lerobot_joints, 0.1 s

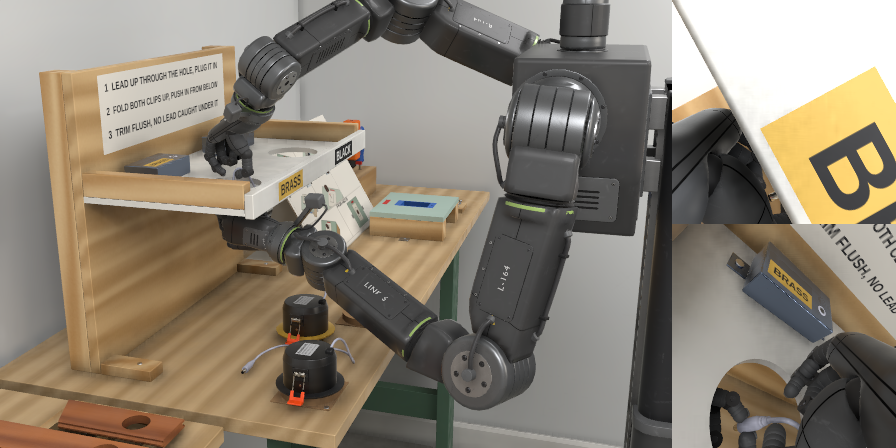R joints 119 -9 -119 72 91 -78 95, 564 70 297, -4 -11 -99, 94 -34 0, 13, tips 14 21 91, 14 58 92, 6 37 62, -9 34 56, -18 33 50. L joints 5 9 -21 110 -52 -15 160, 566 71 265, 61 -73 31, -77 -64 0, 1, tips 15 -28 91, 16 -47 92, 5 -38 55, -8 -35 49, -18 -35 44. Torso joints 843. Base. Camera 1 1207 588, 31 -91 -28, -95 -32 -1
{"right_j1.pos": 118.5, "right_j2.pos": -8.6, "right_j3.pos": -119.3, "right_j4.pos": 72.4, "right_j5.pos": 91.0, "right_j6.pos": -78.3, "right_j7.pos": 94.6, "right_grip.pos": 17, "right_thumb_x.pos": 14.0, "right_thumb_y.pos": 21.2, "right_thumb_z.pos": 90.5, "right_index_x.pos": 14.1, "right_index_y.pos": 57.8, "right_index_z.pos": 91.5, "right_middle_x.pos": 5.6, "right_middle_y.pos": 36.6, "right_middle_z.pos": 62.4, "right_ring_x.pos": -8.6, "right_ring_y.pos": 33.7, "right_ring_z.pos": 55.6, "right_little_x.pos": -18.2, "right_little_y.pos": 33.1, "right_little_z.pos": 50.4, "left_j1.pos": 5.4, "left_j2.pos": 8.8, "left_j3.pos": -21.5, "left_j4.pos": 109.9, "left_j5.pos": -51.9, "left_j6.pos": -14.5, "left_j7.pos": 159.8, "left_grip.pos": 2, "left_thumb_x.pos": 15.5, "left_thumb_y.pos": -28.1, "left_thumb_z.pos": 90.6, "left_index_x.pos": 16.0, "left_index_y.pos": -46.5, "left_index_z.pos": 92.0, "left_middle_x.pos": 5.2, "left_middle_y.pos": -37.6, "left_middle_z.pos": 54.9, "left_ring_x.pos": -8.2, "left_ring_y.pos": -35.0, "left_ring_z.pos": 49.3, "left_little_x.pos": -18.5, "left_little_y.pos": -34.7, "left_little_z.pos": 43.9, "t1.pos": 842.8, "forward.pos": 0.0, "left.pos": 0.0, "turn_left.pos": 0.0}

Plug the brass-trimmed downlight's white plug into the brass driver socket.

{"right_j1.pos": 118.5, "right_j2.pos": -8.6, "right_j3.pos": -119.3, "right_j4.pos": 72.4, "right_j5.pos": 91.0, "right_j6.pos": -78.3, "right_j7.pos": 94.7, "right_grip.pos": 17, "right_thumb_x.pos": 14.0, "right_thumb_y.pos": 21.1, "right_thumb_z.pos": 90.5, "right_index_x.pos": 14.0, "right_index_y.pos": 57.2, "right_index_z.pos": 91.4, "right_middle_x.pos": 5.5, "right_middle_y.pos": 36.0, "right_middle_z.pos": 62.5, "right_ring_x.pos": -8.7, "right_ring_y.pos": 33.8, "right_ring_z.pos": 54.8, "right_little_x.pos": -17.6, "right_little_y.pos": 33.2, "right_little_z.pos": 49.6, "left_j1.pos": 5.4, "left_j2.pos": 8.8, "left_j3.pos": -21.5, "left_j4.pos": 109.9, "left_j5.pos": -51.9, "left_j6.pos": -14.5, "left_j7.pos": 159.8, "left_grip.pos": 0, "left_thumb_x.pos": 16.4, "left_thumb_y.pos": -32.1, "left_thumb_z.pos": 89.2, "left_index_x.pos": 16.3, "left_index_y.pos": -42.3, "left_index_z.pos": 89.8, "left_middle_x.pos": 5.2, "left_middle_y.pos": -37.6, "left_middle_z.pos": 54.5, "left_ring_x.pos": -8.3, "left_ring_y.pos": -35.0, "left_ring_z.pos": 49.4, "left_little_x.pos": -17.7, "left_little_y.pos": -33.9, "left_little_z.pos": 43.5, "t1.pos": 842.8, "forward.pos": 0.1, "left.pos": 0.0, "turn_left.pos": 0.0}
